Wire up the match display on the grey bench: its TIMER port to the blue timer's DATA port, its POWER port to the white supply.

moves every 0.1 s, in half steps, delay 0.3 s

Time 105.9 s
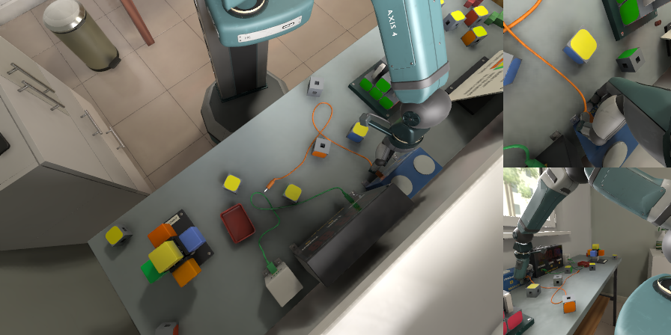C575 R585650285476573436560563549000t518535606i519550607m507545563e537545360

R500500500
R498500502
hold
hold
hold
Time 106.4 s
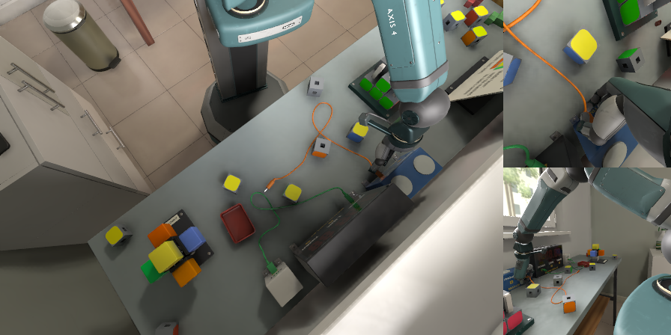C575 R585650285476573436560563549000t518535606i519550607m507545563e537544360

hold
hold
R498502502
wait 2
R502500498i503486491
R504500496
R503500494
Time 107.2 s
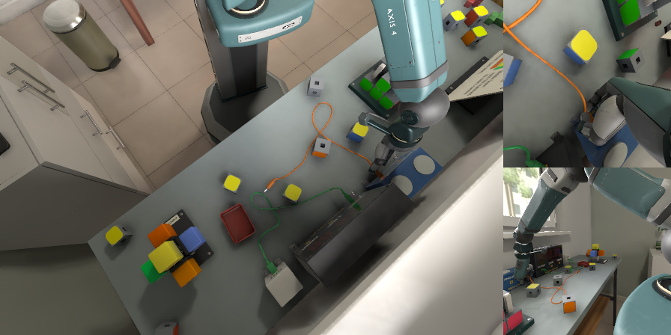C575 R585650285476573436560563549000t517535606i519550607m507545563e537544360

Ri503487491
R502500498t501510495i502493495m500500502
R498500502t500500499i499506499m500499503
Rt499494500i498515500m499499510
R500500502t500492501i498516501m499499506
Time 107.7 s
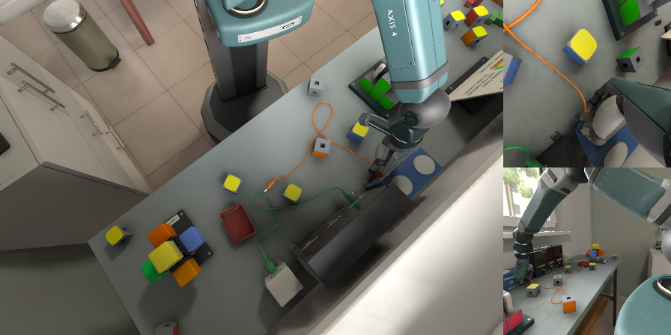C575 R585650285476573436560563549000t518535606i519550607m507545563e537544360

R500498504t499491502i498513501
R500494506t500496500i499505500m500500502
R503488510500498500500m500500504
R503480518t500501499i500499500
R502470526500496500500m500500502
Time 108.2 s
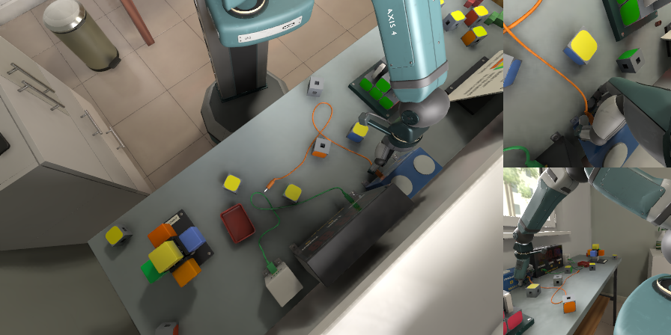C575 R585650286476573436560563549013t517527607i517567608m506544571e537544361

R498464528
R499476518
hold
R500500500
hold
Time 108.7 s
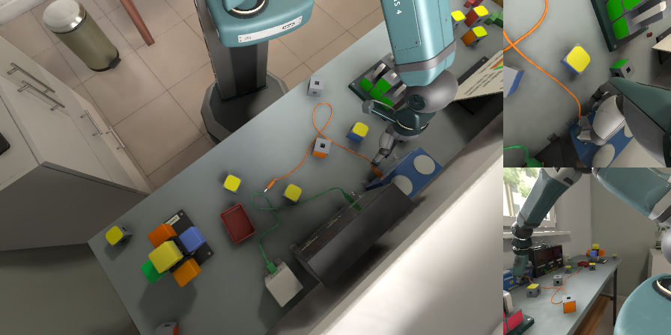C575 R585643291478573435559563551014t517527606i517568608m506544574e535538365

hold
hold
hold
R502500498
hold
hold
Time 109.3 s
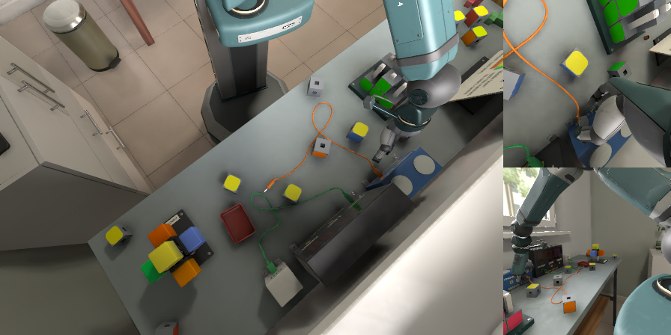C575 R585642292477573436559563551014t517527606i517568608m506544574e535538366

hold
R496474504t500499500
R493452509
R489460511
R487478509500502500500
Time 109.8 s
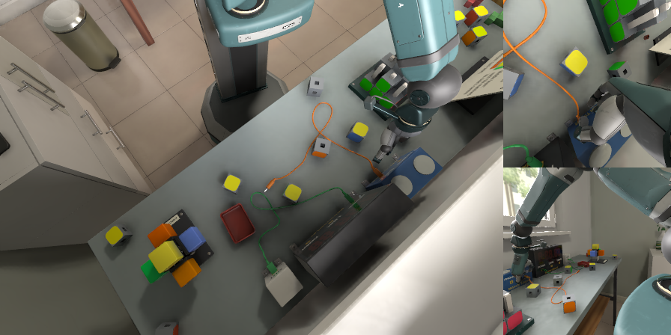C575 R585642291477573436559563551014t517527606i517568608m506544574e535538366

R477474508502514496500
R464464505502526494500
R460476499501532492500
R463496491501534490500
R463504489501534490500
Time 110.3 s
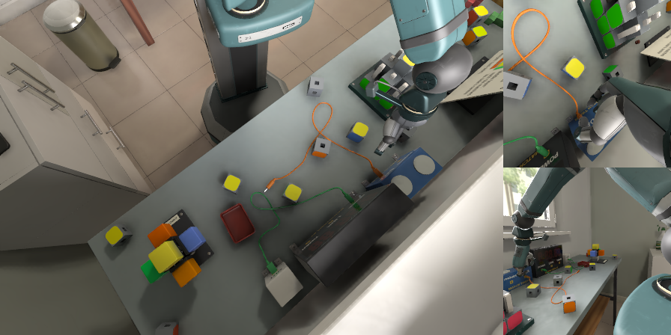C575 R582633294476573437562562548015t517526606i517568608m506544574e530532371

R463502489501534490500
R463502489501534488500
R463504487499534488500
R463502489501534488500
R463502489501534490500
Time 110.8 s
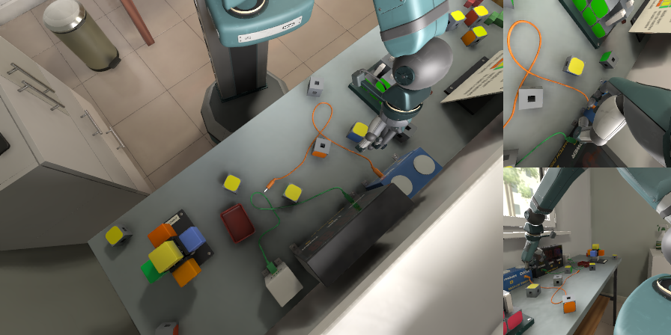C575 R571630293464577447579555526015t517526606i517568608m506544574e525529372

R463502489501534488500
R463502489501534488500
R463502489501534488500
R463502487501534488500
R463500487499534488500
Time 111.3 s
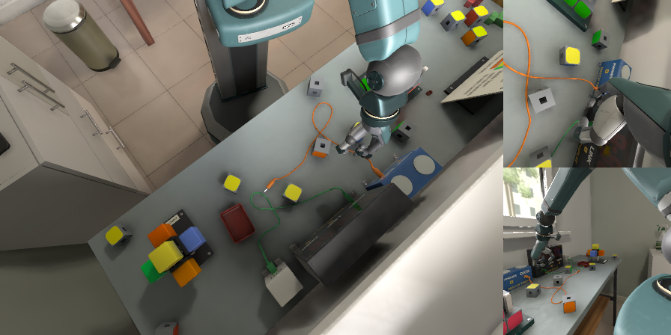C575 R561631290457581461589546498015t517526606i517568608m506544574e520527372

R461500489499534488500
R461502489499534488500
R461502489501534488500
R463500489501534486500
R461502489499534486500
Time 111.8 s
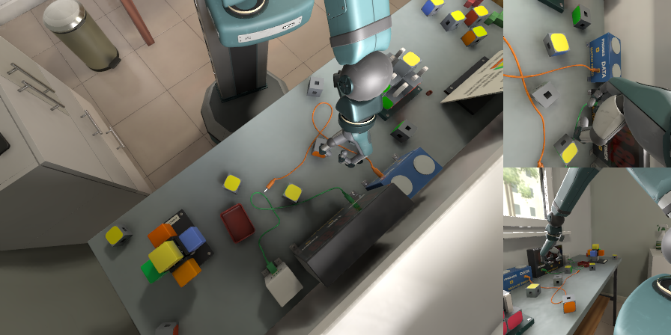C575 R551632288457587475588535468015t517526606i517568608m506544574e516526373

R459502489499532486500
R461502487499532486500
R461504489499534486500
R461506489499534486500
R459506489499532486500
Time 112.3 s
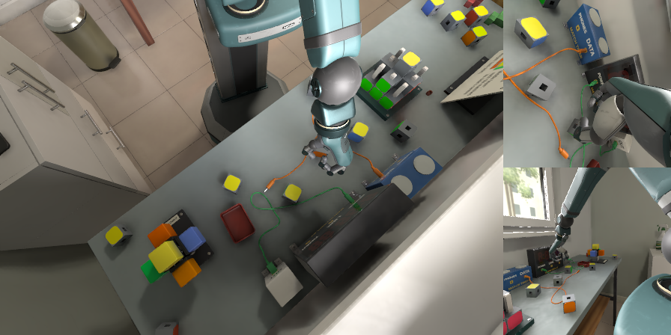C575 R541633286463592489577524441015t517526606i517568608m506544574e511525373

R459506489499532486500
R461506491499532486500
R459508491497532484500
R459512489497532484500
R459514489499532484500
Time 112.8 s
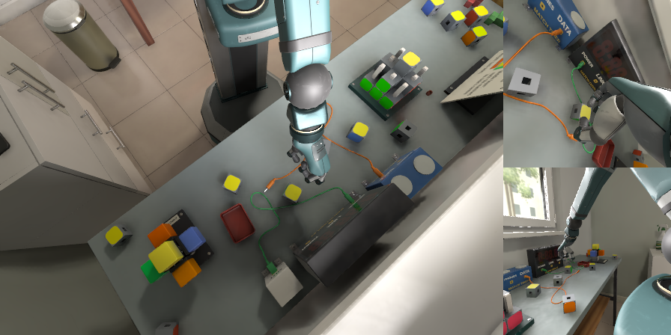C575 R531635283474596498557514419015t517526606i517568608m506544574e507524372

R459516491497532484500
R457520491497532484500
R457528491497532484500
R459534491497532484500
R465536493497526486500
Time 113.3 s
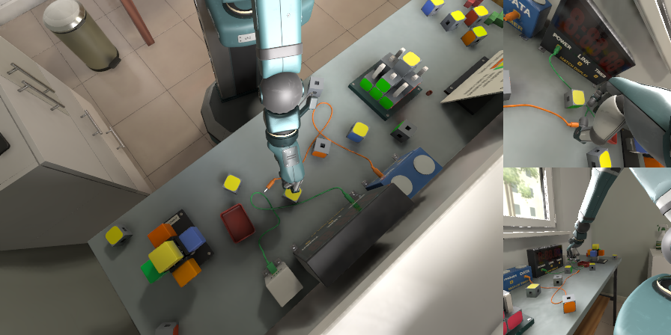C575 R521638281489599502530505405015t517526606i517568608m506544574e504525371

R472536496497520490500
R484522497498512494500
hold
R498500500
hold
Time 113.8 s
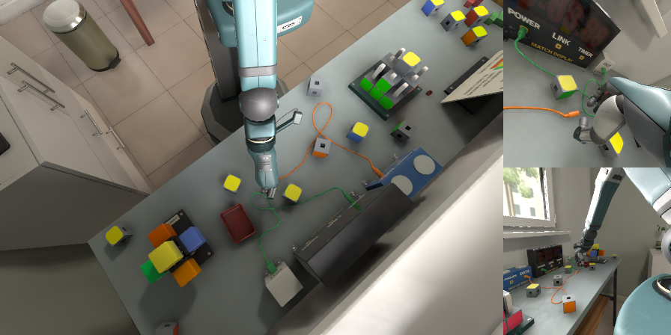C575 R512647279503600500504500400015t517526606i517568608m506544574e501528365

R502504500
R516520503500496500500
R530538504500492500500
R524546502
R512542499500496502500
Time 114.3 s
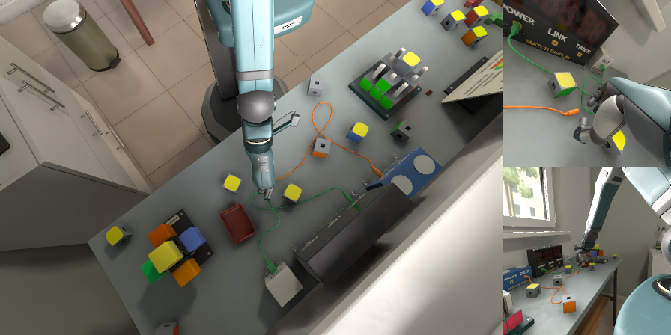C575 R511648279504600500502500400015t517526606i517568608m506544574e501529364

R496524502499490508500
R487508509497484514500
R483498511497480516500
R485498507495476518500i500501500
R488500505496474520500
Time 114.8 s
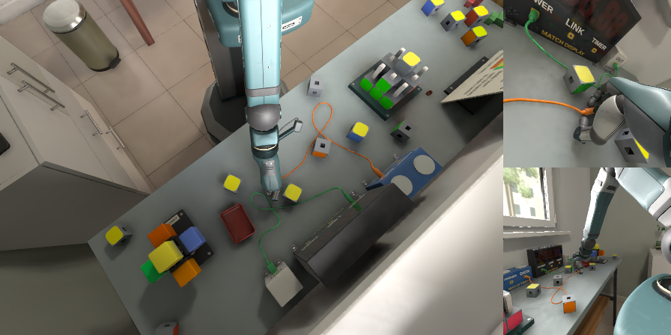C575 R515658279501600500510500400015t517526606i517568608m506544574e503533358

R488500505496474520500
R490500505494476521500
R490500505492476519500
R492500503492476519500
R490500503492476521500i500499500
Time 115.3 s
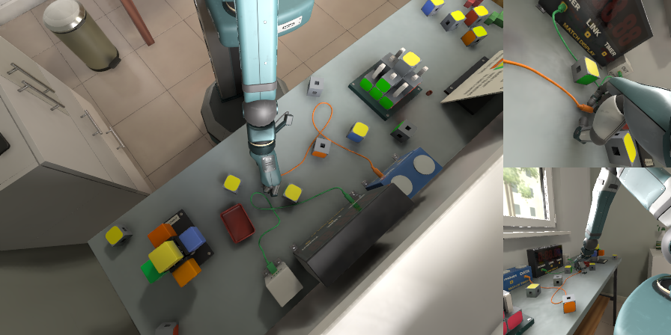C575 R511658281484598494531500405015t517526606i517568608m506544574e502532359

R490500505490476521500
R490500505488478519500
R492500505486478519500
R492500505488480519500
R494500504493488511500
